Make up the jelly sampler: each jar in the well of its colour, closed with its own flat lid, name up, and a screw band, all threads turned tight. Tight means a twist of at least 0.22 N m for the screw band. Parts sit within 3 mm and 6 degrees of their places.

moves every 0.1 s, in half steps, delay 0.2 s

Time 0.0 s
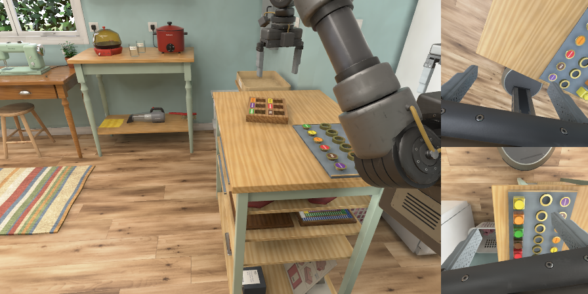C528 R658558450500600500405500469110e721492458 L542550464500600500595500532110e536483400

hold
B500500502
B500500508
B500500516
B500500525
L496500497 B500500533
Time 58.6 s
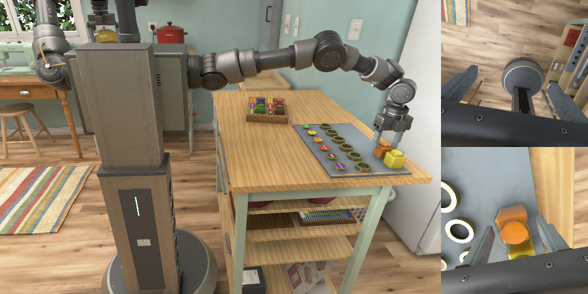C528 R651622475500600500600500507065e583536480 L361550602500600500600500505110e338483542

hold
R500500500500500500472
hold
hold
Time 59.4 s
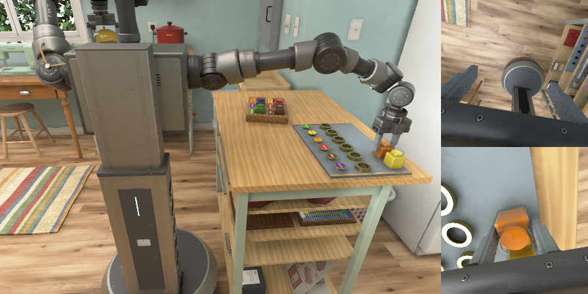C528 R651624476500600500600500507049e583537480 L361550602500600500600500505110e338483542

R498468501
R495440507
R474426533
R450430565e474416497
R434440588500502500500e471418495
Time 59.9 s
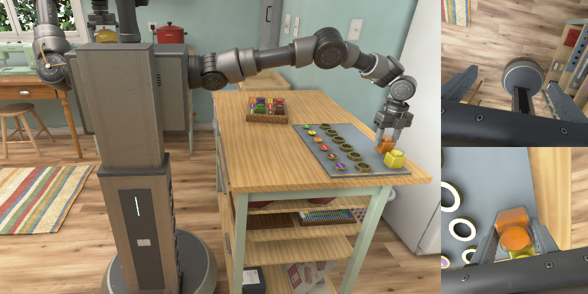C528 R651617476500600500600500507049e583533480 L362550602500600500600500505110e338483542

R429454595501504502500e472434494
R428468598501504502500e476448496
R428474598501504502500e479458499
R427476601500506500500
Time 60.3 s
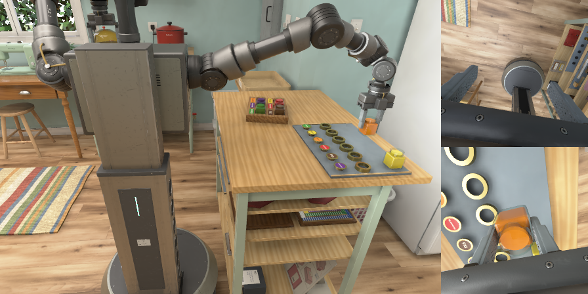C528 R638606493501600500600500506049e577518479 L361551602500600500600500505110e338483542

R426476599500506500500
R425480600
R426482599501504502500
R427486601501506502500
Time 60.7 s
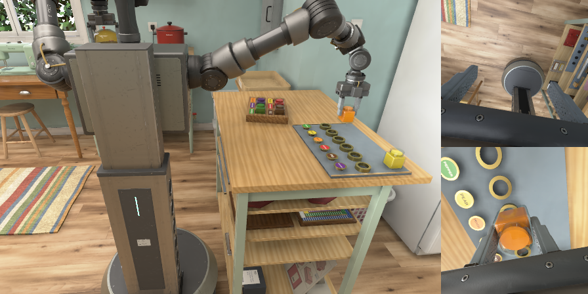C528 R624602513501600499600499502049e573510480 L361550602500600500600500506110e338483542

R427486601
R426488599501504502500
R426488599501504502500
R425490602502506499500
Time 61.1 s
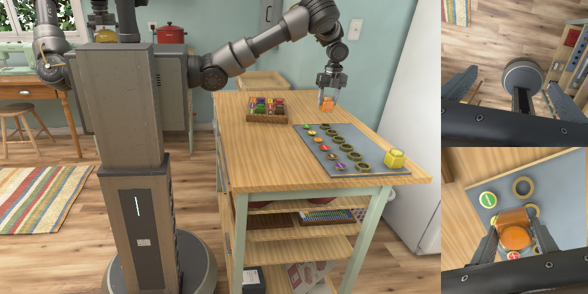C528 R610599533500600499600500499049e573508486 L361550602500600500600500505110e338483542

R425492602
R427492601500504500500
R426494599501504502500
R427496601501504502500
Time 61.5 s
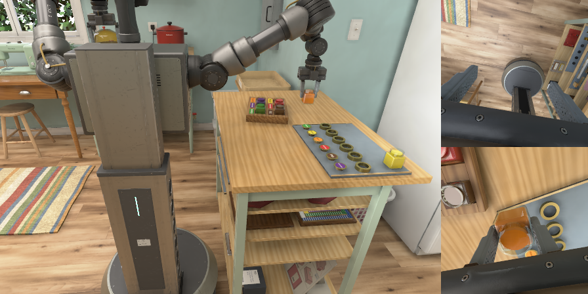C528 R596598553501600500600499496049e573508496 L361550602500600500600500505110e338483542

R425496602503504501500
R427498601502506499500
R427500601
R425502602501504502500
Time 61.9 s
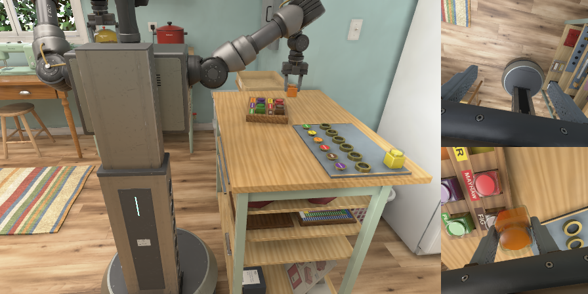C528 R582597572500600500600500493049e570507512 L361550602500600500600500505110e338483542

R427504601501504502500
R425510602503504501500
R427518601502504499500
R433534594502504499500
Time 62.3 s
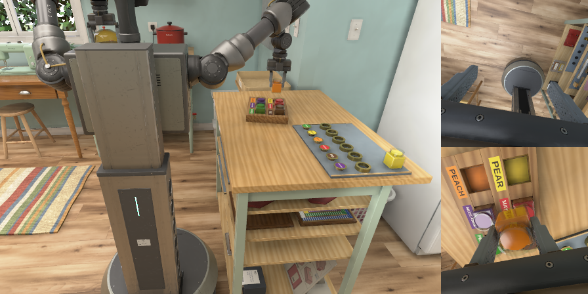C528 R567599592500600499599500490049e562506531 L361550602500600500600500505110e338483542

R443548582500504500500
R465560551501504502500
R487558522503504501500
R503536501
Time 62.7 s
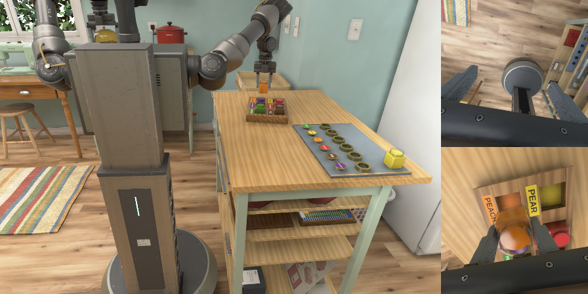C528 R554606610500600499599500487049e552510549 L361551602500600500600500506110e338483542

R504512496
hold
R498496501
hold
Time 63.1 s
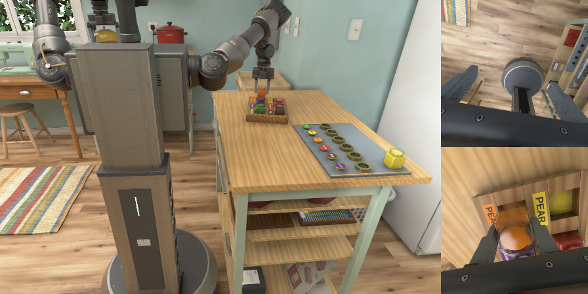C528 R554613610500600500599500485049e552514553 L361550602500600500600500505110e338483542

hold
R503508501
R503518501
R502524499
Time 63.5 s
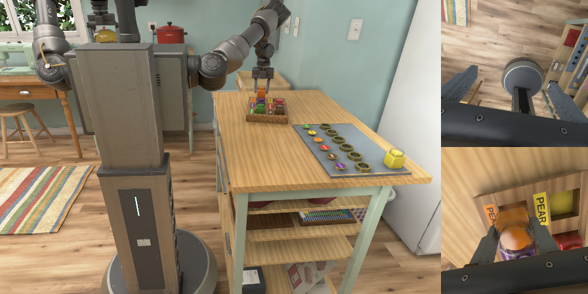C528 R554613611500600500599500485049e552514553 L361551602500600500600500505110e338483542

R500526500
R500528500
R500528500
R500520500
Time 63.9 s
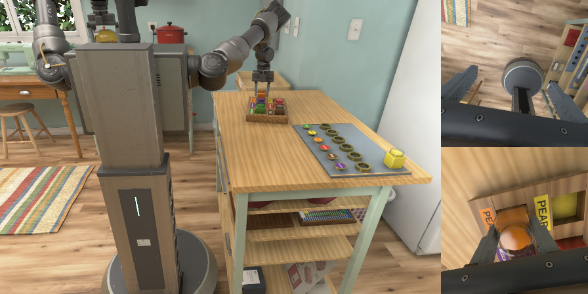C528 R554618611500600500599500485049e552517554 L361551602500600500600500505110e338483542

R500512500
hold
hold
hold
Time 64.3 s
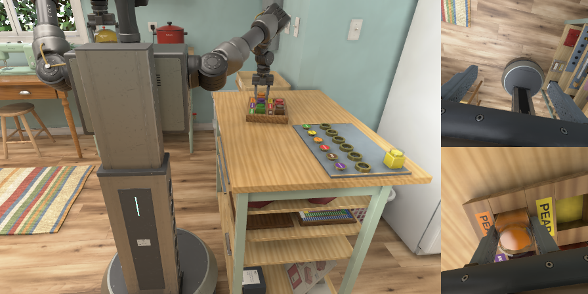C528 R554622611500600500599500485049e553519555 L361550602500600500600500505110e338483542

R500502500500500500516
hold
hold
hold
R500494500
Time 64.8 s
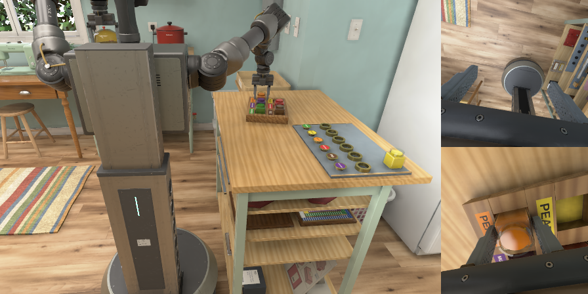C528 R554622611500600500599500485063e552520556 L361550602500600500600500505110e338483542

R499464498
R499428498e497464481
R497398499
R502394495
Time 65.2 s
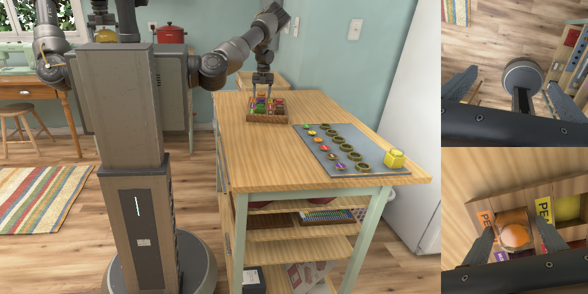C528 R554620611500600500599500485065e552518555 L361551602500600500600500506110e338483542

R522422464500498500500
R548460429498496501500
R564490404498496501500
R568500399500496500500
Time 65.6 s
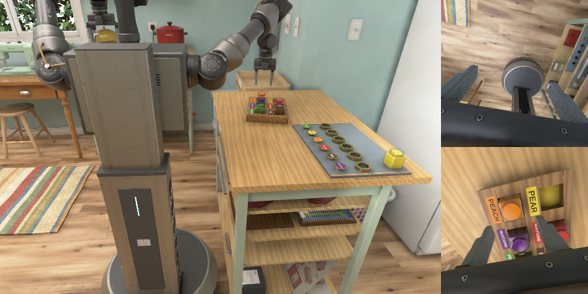C528 R557601607500600501599500486065e552508548 L361551602500600500600500506110e338483542

R566502400500496500500
R564502399499496498500
R563502402497496499500
R565504401497496499500e546522408
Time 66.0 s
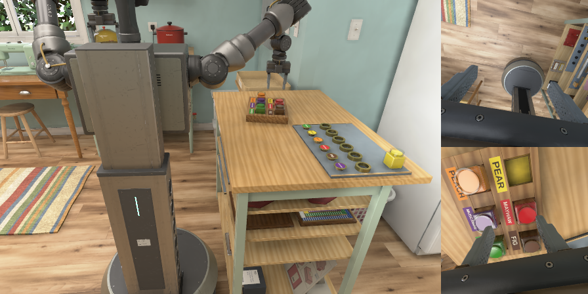C528 R570600587500600501599500489065e564507530 L361550602500600500600500505110e338483542

R568506399498496501500e541524406
R566508400500496500500
R566506398499496498500
R566504398499496498500
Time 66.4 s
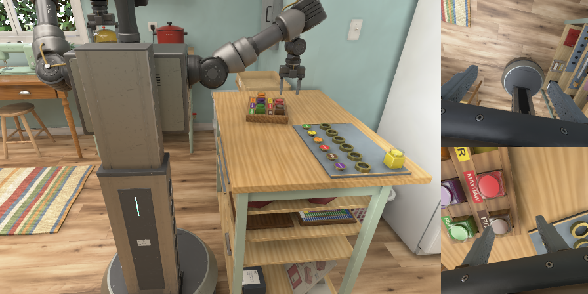C528 R582601568499600500600501492065e573511512 L361550602500600500600500505110e338483542

R566504398499496498500
R566504398499496498500
R566504400497496499500
R568504399498496501500
